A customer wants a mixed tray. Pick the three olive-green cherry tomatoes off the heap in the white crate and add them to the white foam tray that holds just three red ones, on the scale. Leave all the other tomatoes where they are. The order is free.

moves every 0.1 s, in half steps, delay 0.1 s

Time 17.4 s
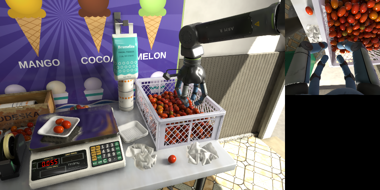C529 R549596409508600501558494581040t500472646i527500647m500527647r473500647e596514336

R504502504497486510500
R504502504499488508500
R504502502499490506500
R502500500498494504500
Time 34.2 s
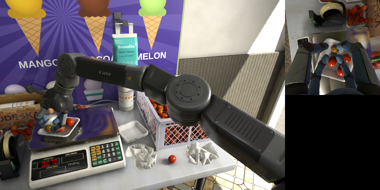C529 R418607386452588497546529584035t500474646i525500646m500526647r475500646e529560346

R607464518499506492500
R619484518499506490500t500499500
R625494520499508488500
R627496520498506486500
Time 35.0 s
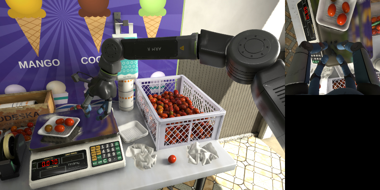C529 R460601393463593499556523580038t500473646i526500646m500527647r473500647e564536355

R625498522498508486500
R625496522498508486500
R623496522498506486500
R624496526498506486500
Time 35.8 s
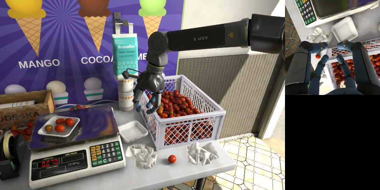C529 R506600403479598501567514573038t500473646i526500646m500527647r473500647e591525349

R589506588498508486500
R574516598498508486500
R564534599498508486500
R557552596501508488500
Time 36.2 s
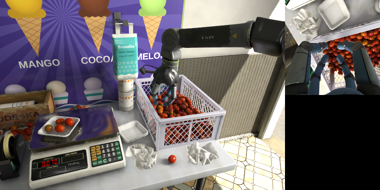C529 R522601419487599500571509569038t500473646i526500646m500527647r473500647e593528351

R555568590500508486500
R550578587500506486500
R545580575501506488500
R538576564501506490500
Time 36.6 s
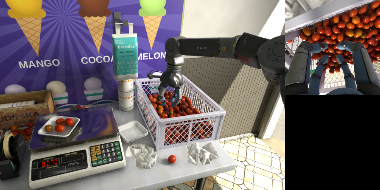C529 R533614435495600500575504566038t500473646i526500646m500527647r473500647e589540360

R530560549501506492500
R520544534499504494500
R512524519
hold
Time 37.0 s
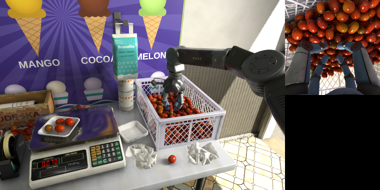C529 R538624444500600499577501564038t500473646i526500646m500527647r473500647e585550365

hold
hold
R500500500t500502500i498500500m500497500r503500500
R500504500t500504500i496500500m500494500r505500500
R500510500t500504500
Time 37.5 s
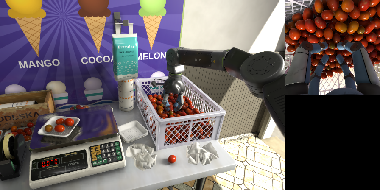C529 R538625444500600500577500564036t500474646i526500646m500526647r474500647e584552366

R500514500t500504500i496500500r504500500
R500514500t500501499i498500499m500496498r503500499
R500512498t500504498i493500497m500492496r508500497
R500514498t500500501i499500500m500499500r501500500
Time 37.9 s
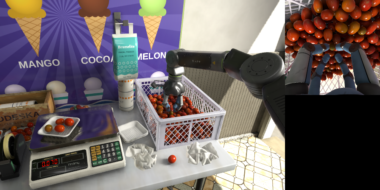C529 R538627444500600500577500564026t500478646i521500646m500520646r479500646e584552366

R500514500t500503500i496500499m500496499r504500499
R500514500t500503499i496500499m500496499r504500498
R500512500t500500501i501500501m500503501r498500501
R500512500t500499501r496500502
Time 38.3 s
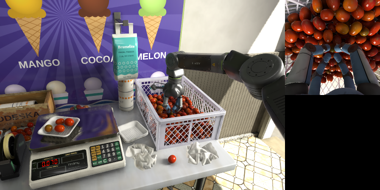C529 R538629444500600500577500564018t500481645i517500644m500515644r484500644e584553366

R500514500
R500514500
R500514500
R500512500
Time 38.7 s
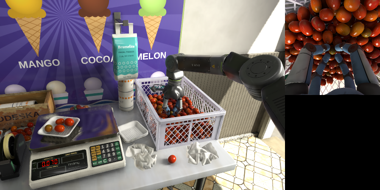C529 R538632444500600500577500564024t500480646i520500646m500520646r480500646e585554367

hold
Ri503500501r499499500
Ri504500502
hold
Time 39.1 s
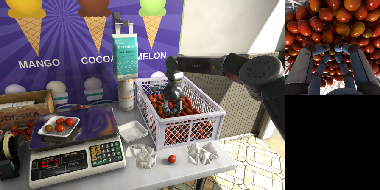C529 R538633444500600500577500564024t500480646i518500645m500520646r480501646e585554367

Ri505500503r498498501
Rt500502500i502500502m500498500r501499500
R498506498t500505500i498500501m500496500r504499500
R498508498
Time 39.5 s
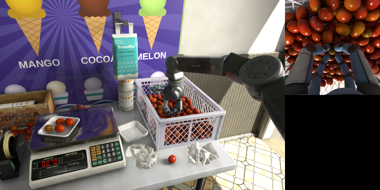C529 R538633444500600500577500564023t500481646i518500646m500519646r480501646e585554367

Rt500501500i497500501m500496500r504499500
Rt500499500i503500501m500496500r499499500
R500506500t500504498i499500499m500496498r504499498
Rt500507497i495500497m500493496r509499496
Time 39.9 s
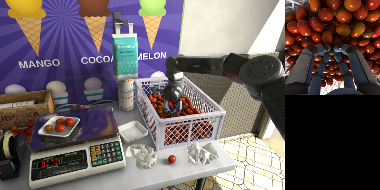C529 R538633444500600500577500564018t500482647i515500645m500516647r482501647e585554367

Ri495500498
Rm500494497
Rr507499497
R500502498
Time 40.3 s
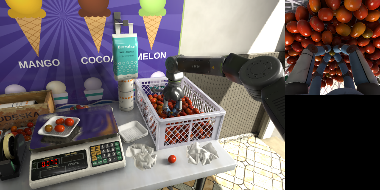C529 R538633444500600500577500564016t500484646i515500645m500516646r483501646e585555367

R500490498
R500472500
R498440500
R500412500502498500500
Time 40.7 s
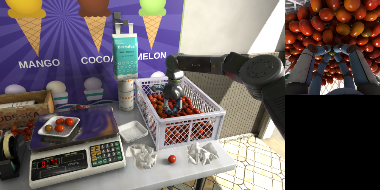C529 R538630444500600500577500564016t500484646i515500645m500516646r483501646e585554367

R500388500504488502500
R498376496506478503500
R484378482508472503500
R464388464509470505500
